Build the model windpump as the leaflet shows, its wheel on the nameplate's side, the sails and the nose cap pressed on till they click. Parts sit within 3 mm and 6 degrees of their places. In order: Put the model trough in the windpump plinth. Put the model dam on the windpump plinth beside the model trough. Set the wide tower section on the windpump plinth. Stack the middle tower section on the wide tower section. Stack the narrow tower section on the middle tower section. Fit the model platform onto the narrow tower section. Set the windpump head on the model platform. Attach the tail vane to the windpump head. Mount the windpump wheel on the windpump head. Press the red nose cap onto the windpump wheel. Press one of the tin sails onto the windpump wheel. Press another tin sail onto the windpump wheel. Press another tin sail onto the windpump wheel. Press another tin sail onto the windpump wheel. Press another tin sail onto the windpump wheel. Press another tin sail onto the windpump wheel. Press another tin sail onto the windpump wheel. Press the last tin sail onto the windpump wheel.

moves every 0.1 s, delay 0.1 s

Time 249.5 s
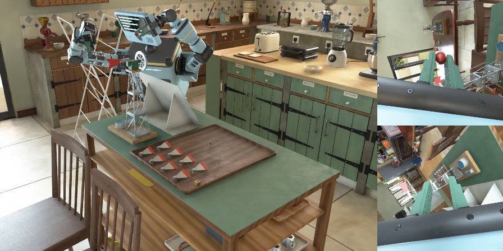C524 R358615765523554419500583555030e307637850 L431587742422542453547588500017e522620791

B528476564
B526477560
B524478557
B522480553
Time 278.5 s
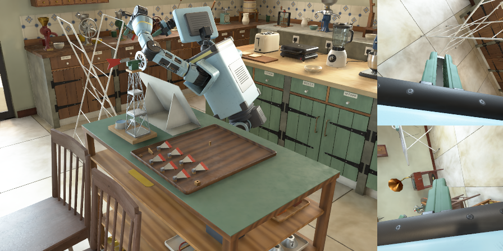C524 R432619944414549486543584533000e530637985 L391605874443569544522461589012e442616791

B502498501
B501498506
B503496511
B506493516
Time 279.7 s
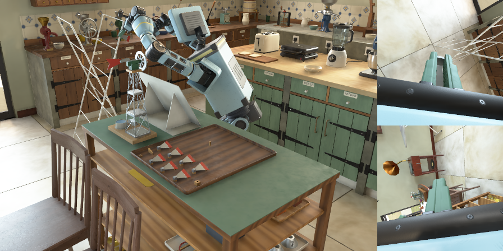C524 R410618931419549469535584541000e500637993 L384605855435569532503461592012e449616786

B521477559
B522476563
B523475567
B525474571
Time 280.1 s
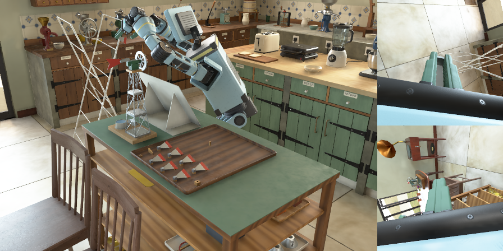C524 R391618914427549452526584548000e463637992 L382605834430569518484461591012e461616779

B526472574
B527471577
B528470580
B529469582
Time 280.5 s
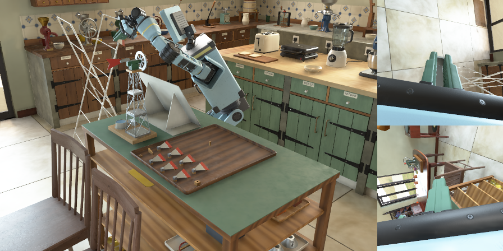C524 R377618894438549439516584552000e437637986 L384605813428569504467461586012e470616776

B530469583
B530468584
B531468585
B531467587
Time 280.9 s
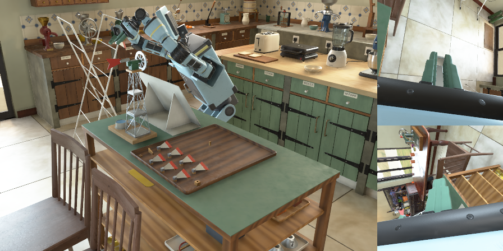C524 R364618861458549424500584554000e392637964 L394605786430569483444461573012e489616774

B531467587
B531468588
B531468587
B531468587
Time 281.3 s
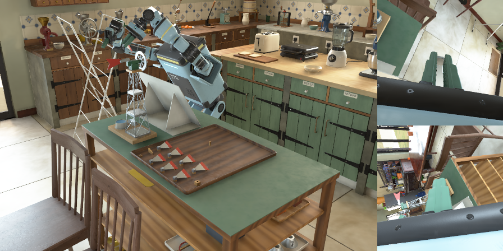C524 R361618829479549415486584552000e361637935 L409605764436569465427461556012e504616777

B531468585
B530468584
B529469583
B529470581
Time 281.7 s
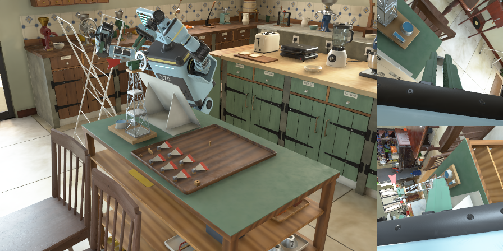C524 R366618798501549413474584547000e339637901 L429605747447569451415461535012e517616784

B528470578
B527471576
B526472573
B524474570
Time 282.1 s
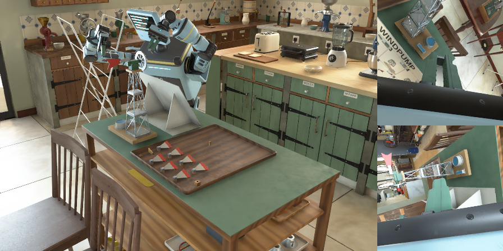C524 R377618771521549415464584540000e328637865 L450605736460569440409461515012e528616793

B523475566
B522476563
B521477559
B519479555
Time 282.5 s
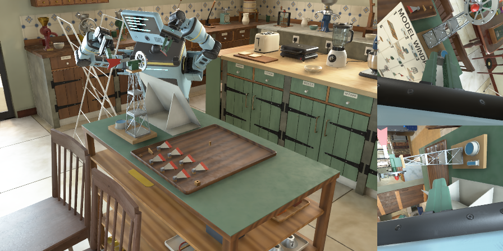C524 R391618752536549421457584532000e324637835 L469605731472569433408461498012e535616801

B517480551
B516482546
B514484542
B512486536
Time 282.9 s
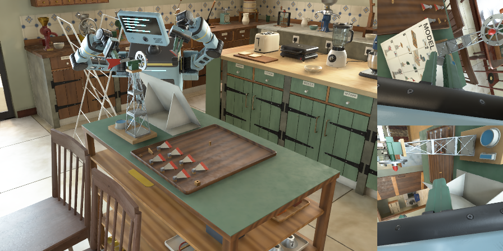C524 R404618739547549427453584526000e326637812 L484605730482569430409461485012e539616809

B510488531
B509490526
B507492521
B505494515
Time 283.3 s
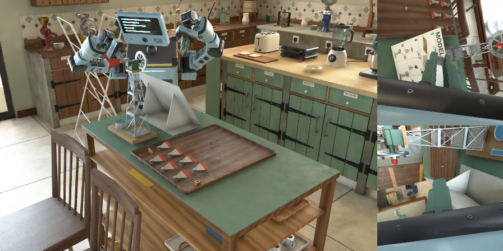C524 R412618733553549431451584522000e328637799 L492605730488569429411461477012e541616813

B503496510
hold
hold
hold
